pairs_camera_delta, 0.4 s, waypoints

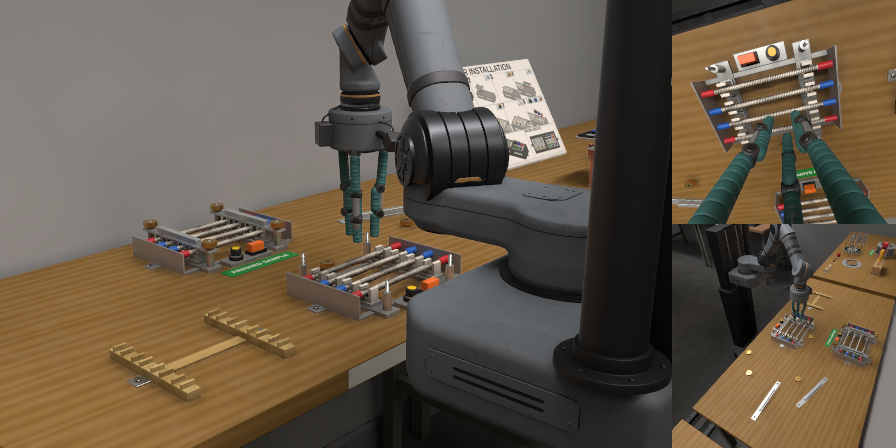R 41 9 1308, 1 96 28, -25 27 -93, 32. Base. Camera 487, -1 -96 -29

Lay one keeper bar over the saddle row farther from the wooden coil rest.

position x=+0 y=+0 z=+0 rotation rx=+0.0 ry=+0.0 rz=+0.0 | base forward=+0 left=-25 turn_left=+0.0
